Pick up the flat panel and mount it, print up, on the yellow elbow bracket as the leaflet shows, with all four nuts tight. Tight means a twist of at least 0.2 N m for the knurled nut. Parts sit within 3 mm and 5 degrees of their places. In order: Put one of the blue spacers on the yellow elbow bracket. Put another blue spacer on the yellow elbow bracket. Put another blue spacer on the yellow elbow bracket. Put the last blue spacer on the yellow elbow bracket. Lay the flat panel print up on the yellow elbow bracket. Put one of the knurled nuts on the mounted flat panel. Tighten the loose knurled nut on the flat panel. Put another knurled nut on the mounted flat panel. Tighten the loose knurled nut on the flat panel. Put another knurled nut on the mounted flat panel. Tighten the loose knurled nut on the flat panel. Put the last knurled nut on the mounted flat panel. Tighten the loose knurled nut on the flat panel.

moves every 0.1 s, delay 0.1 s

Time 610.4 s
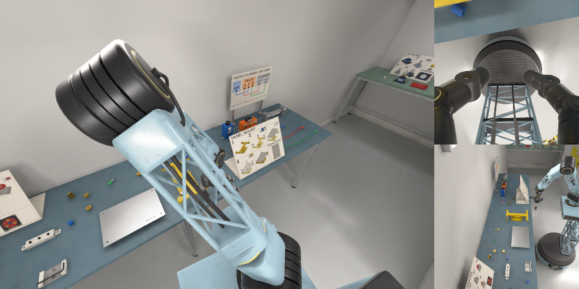C542 R499689373501600502595498532041t500467676i530625657m500531678r470624657e468527308

R482497510519504491500t500501500i500500499m500498500r500501500e486500462
R477497512524504490500t500505499i500499501m500494499r500497502e492497461
R475496512525503491500t500499501i500502498m500503501r500501499e491501461
R476496508524502492500r500502498e481510459
R476496505523501493500e471520454
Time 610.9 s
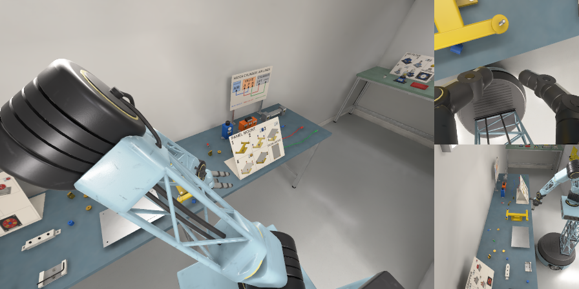C542 R488687379517591537594474521035t500469676i530622659m500528678r470621660e460529289

R474495502524500494500t500499500e468526449
R473495499525499494500i500503497e470529450
R474499492526500496500i500503497e475527459
R477504487525502499500i500503497
R481511483524503503500i500503497
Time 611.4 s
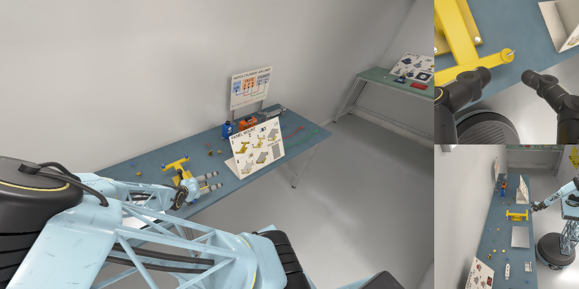C542 R476686377524567571592461505038t500468676i530618663m500529678r470622659e446543266

R486518478522504506500i500503497
R491524474520505509500i500503497
R494527473519505511500
R496531474518504512500i500505496e474559470
R497535476517504513500i500506495e475555489
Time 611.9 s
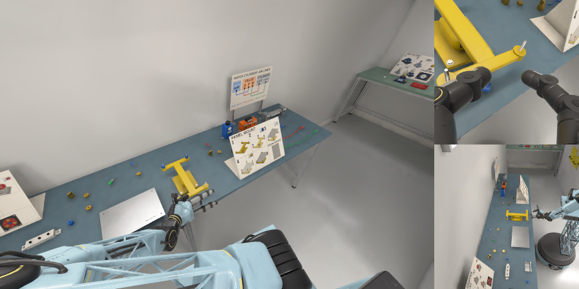C542 R471698365522542588597479485038t500468676i530616665m500529678r470623659e431570249

R499541486515503513500e472553515
R499545498513502512500i500505496e471556535
R499541510508501509500i500505496r500503497e476549536
R499532518504501505500i500505496
R501518514i500503497
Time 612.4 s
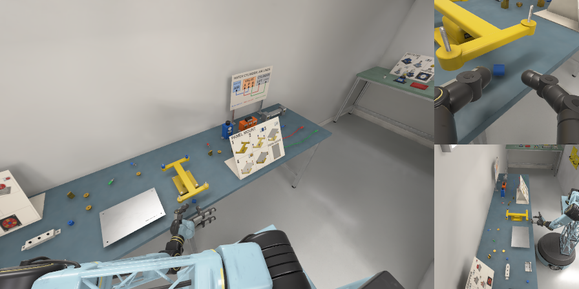C542 R470718365521527594598500479038t500468676i530622659m500529678r470622659e419597260

R501508507
R500501501
hold
Rt500501500m500499500r500502498
R498503504r500504497
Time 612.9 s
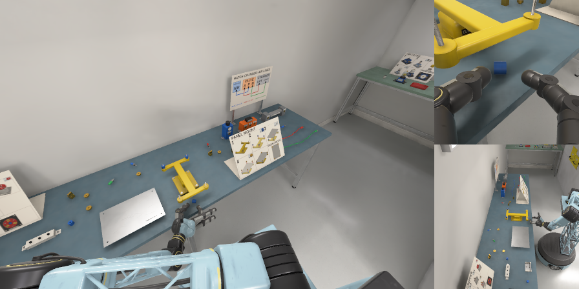C542 R470720367520527594598500479038t500468676i530624657m500529678r470622659e418599261

R496508508
R496511511r500502498
R498511510
R500508506
hold
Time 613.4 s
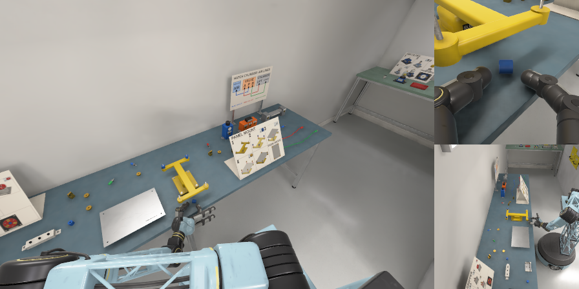C542 R469725371521527594598500479036t500469676i530624657m500529678r470625657e417604265

hold
hold
R500501501
R500502501
R500502500
hold
